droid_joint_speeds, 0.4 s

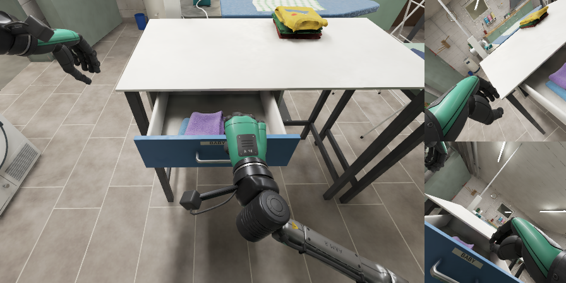R joints 19 33 -56 135 -47 -69 66, 461 -42 945, 75 5 -66, 66 4 75, 0, tips 15 43 123, 21 53 125, 4 51 125, -13 51 122, -28 53 109. L joints 85 74 -71 104 74 -50 24, 591 298 1012, 19 -11 -98, -96 20 -21, 22, tips 15 -28 125, 21 -65 125, 4 -66 125, -13 -66 122, -27 -69 109. Torso joints 237. Base. Head 0 42. Camera 143 0 1284, 64 0 -76, 0 -100 0

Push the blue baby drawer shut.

[0.01, -0.01, 0.01, -0.03, 0.02, 0.01, 0.00, 1.00, 0.000, 0.000, 0.000, 0.000, 0.000, 0.000, 0.000, 0.000, 0.000, 0.000, 0.000, 0.000, 0.000, 0.000, 0.000, 0.00, -0.03, -0.01, -0.04, 0.00, 0.00, -0.02, 0.77, 0.000, 0.000, 0.000, 0.000, 0.000, 0.000, 0.000, 0.000, 0.000, 0.000, 0.000, 0.000, 0.000, 0.000, 0.000, 0.000, -0.001, 0.000, 0.000, 0.00, 0.00]
